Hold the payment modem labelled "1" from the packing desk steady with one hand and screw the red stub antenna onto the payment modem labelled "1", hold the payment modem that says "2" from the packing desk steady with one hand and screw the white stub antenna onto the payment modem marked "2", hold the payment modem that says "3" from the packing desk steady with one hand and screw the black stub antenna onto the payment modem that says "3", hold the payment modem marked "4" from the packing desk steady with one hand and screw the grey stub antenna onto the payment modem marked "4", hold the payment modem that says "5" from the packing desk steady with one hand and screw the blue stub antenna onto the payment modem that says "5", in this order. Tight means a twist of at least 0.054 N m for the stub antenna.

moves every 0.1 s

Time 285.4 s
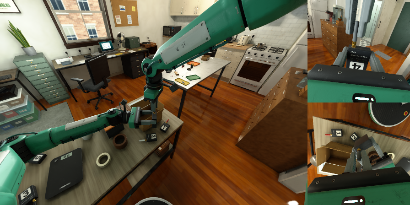C541 R500590343501600500461500408016e562483296 L502602340600500500500500400054e368599292 E500540

R502499498500487500500
R502499498500463500500
R501500499499445501500
R501500499499440501500
R501499499499440501500
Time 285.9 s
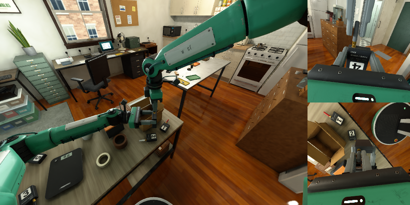C541 R500590343500600499529499404016e571489302 L502602340600500500500500400054e368599292 E500540

R501499499500440501500
R501499499500440501500e517523517
R501500498500440500500
R501499499500440500500
R501499499499439501500
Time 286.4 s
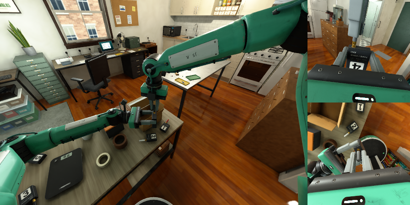C541 R500590343501600499599499484016e581501311 L502602340600500500500500400054e368599292 E500540

R501500499499439501500e511523513
R501500499500440501500
R500499498500440500500
R501499498499440500500
R501500499499440500500e506520510
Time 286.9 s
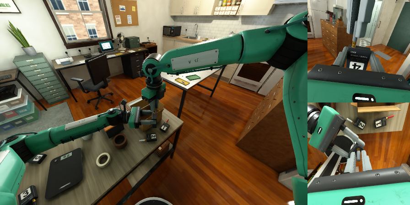C541 R500590343501600499557500582016e587513317 L502601340600500500500500400054e368598292 E500540

R501500499499440501500
R500499499499440501500
R500499499499440501500e504518507
R501499499500440500500
R501499498500439500500
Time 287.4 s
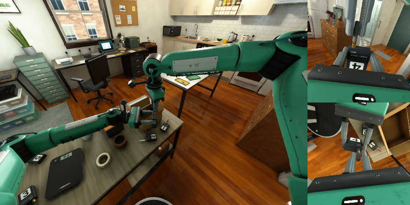C541 R500590343501600500451501587016e589522320 L502601340600500500500500400054e368598292 E500540

R500499498499439500500e502516506
R501500499499440500500
R501500499499440500500
R501500499499440501500e502516505
R501499499499440501500
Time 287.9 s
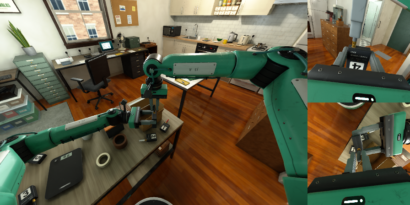C541 R500590343501600500400501494016e591530323 L502602340600500500500500400054e368598292 E500540

R500499499500440500500
R500500498500439500500e499513504
R500499499499439500500
R501499499499453500500
R501499499500477500500
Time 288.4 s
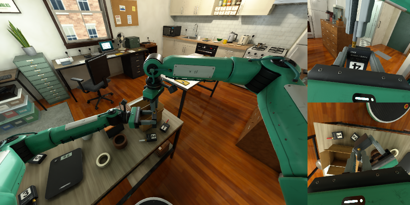C541 R500590343500600499455499410016e591537325 L502602340600500500500500400054e368599292 E500540

R501499499500494500500
hold
hold
R501499498501500500497
hold
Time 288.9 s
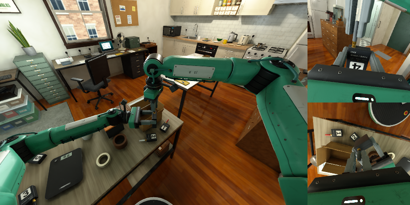C541 R500590343500600499460499408016e591537325 L502602340600500500500500400054e368599292 E500540

R501499499500500500497
hold
R501499499500500500497
hold
R501499499500514500500e499496499
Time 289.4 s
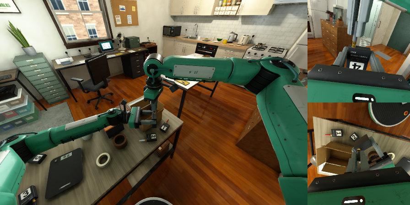C541 R500590343500600499461500408009e591537325 L502602340600500500500500400054e368598292 E500540

R501499499501538500500
R501499499501554500500
R501499499501559500500e498487497
R501499499501560499500
R501499499501560499500
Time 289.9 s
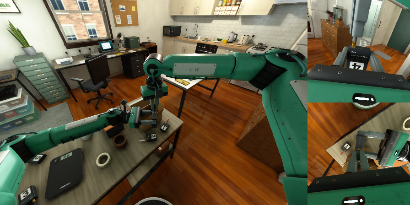C541 R500590343500600500407500465009e591531323 L502601340600500500500500400054e368598292 E500540

R501500499501561500500e498489497
R501499500501561500500
R501499499501560499500e496485496
R501499499502560499500
R501499499502561499500
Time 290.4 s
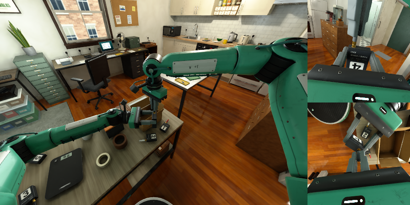C541 R500590343501600499436501577009e590524321 L502602340600499500500500400054e368599292 E500540

R501499499501561500500e495484494
R501499499501560500500
R501499499501560499500
R501499499501560499500e492483494
R501499499501561499500
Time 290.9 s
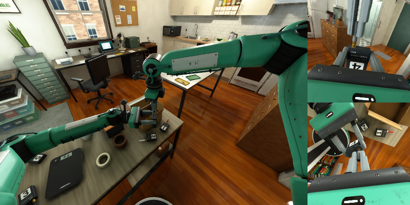C541 R500590343501600499541501591009e587515318 L502602340600500500500499400054e368599292 E500540

R501499499501561499500
R501499499501560499500e490481491
R501499499501560499500
R501499498501561499500
R501499498501560499500e486479488
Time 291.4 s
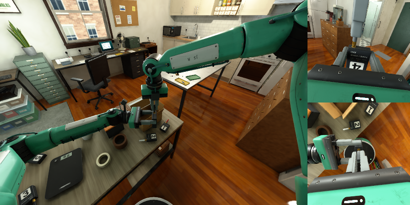C541 R500590343500600499600500503009e583504312 L502601340600500500500499400054e368599292 E500540

R501499499501560499500
R501498499501560499500
R501498499501561499500
R501499499501561499500e479478485
R501499499501560500500
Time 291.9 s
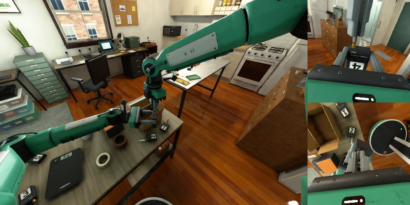C541 R500590343500600499546499411009e573492304 L502601340600500500500500400054e368599292 E500540

R501499499500560500500
R501499499500560499500
R501498499501547499500
R501498499501523499500
R502499499500506500500
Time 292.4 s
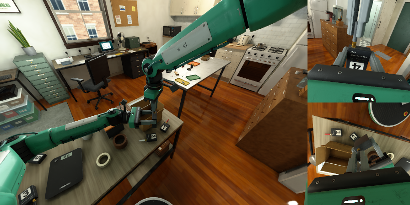C541 R500590343500600500461500408009e563483297 L502601340600499500500500400054e368599292 E500540

hold
hold
R501498499500500500507
hold
hold
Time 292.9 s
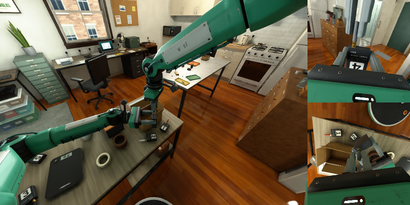C541 R500590343500600499460499408016e563483296 L502602340600500500500500400054e368599292 E500540

hold
R501500499500486500500
R501500498500463500500
R502500499500446500500
R502500499500441500500
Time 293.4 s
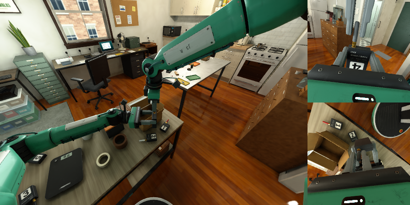C541 R500590343500600499507499400016e569488301 L502602340600500500500500400054e368599292 E500540

R501499499499441501500
R501499498499440501500
R501499499500441501500e517522516
R501500499500441500500
R501500498500441500500
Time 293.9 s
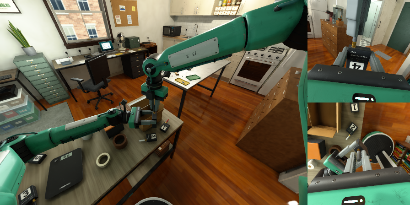C541 R500590343500600499587499451016e580499310 L502602340600500500500500400054e368599292 E500540

R501500498499441501500
R501499499499440501500e511523513
R501499499499440500500
R500499499500441500500
R500499499500441501500e507520510
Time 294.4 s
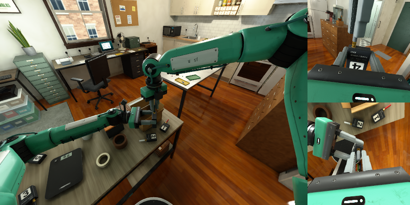C541 R500590343501600499577499564016e586511316 L502602340600500500500500400054e368599292 E500540

R501500499499440501500
R501500498499440500500
R501500499499441500500e504518507
R501499499499441501500
R501499499499441501500
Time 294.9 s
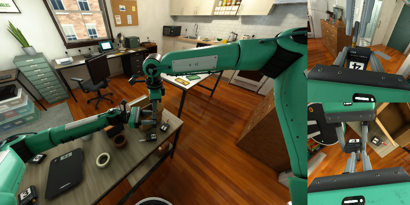C541 R500590343501600499477501597016e589520320 L502601340600500500500500400054e368598292 E500540

R501499499500441500500e503516506
R501499499500440500500
R500499498499440500500
R501500498499441500500e501514505
R501500499499441501500
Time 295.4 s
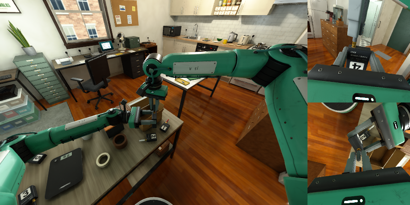C541 R500590343501600500403501523016e591528323 L502601340600500500500500400054e368598292 E500540

R501499499499440500500
R500499499499440500500e501513504
R500499499499441500500
R500499499500441500500
R501500499500454500500
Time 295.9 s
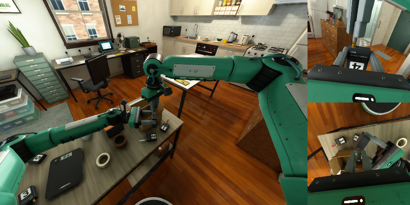C541 R500590343501600500435500424016e591536325 L502602340600500500500500400054e368599292 E500540

R501500498500477500500
R501499499500494500500
hold
hold
R501499498500500500494
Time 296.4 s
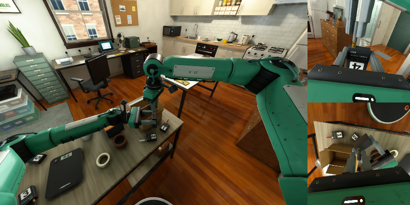C541 R500590343501600500452500412016e591537325 L502602340600500500500500400054e368599292 E500540

hold
hold
R501499499500500500497
hold
R501499499500500500497
